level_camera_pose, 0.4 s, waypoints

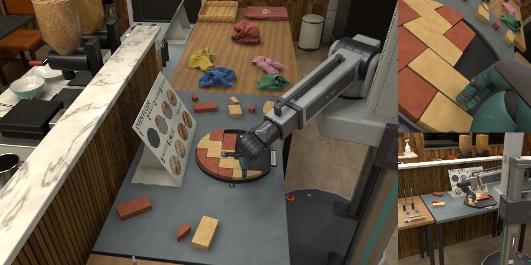R 152 902 989, 0 100 0, 14 0 99, 39, tips 15 18 121, 24 72 123, 6 72 123, -8 29 64, -17 31 56. Base. Camera 1745, -1 59 81, 100 2 0
R538725497500600500514500599039t500500500i500500500m500500500r500500500l500500500 B500500500

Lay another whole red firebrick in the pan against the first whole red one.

R538725497500600500514500599052t500495500i500509499m500509500r499501511l500501509
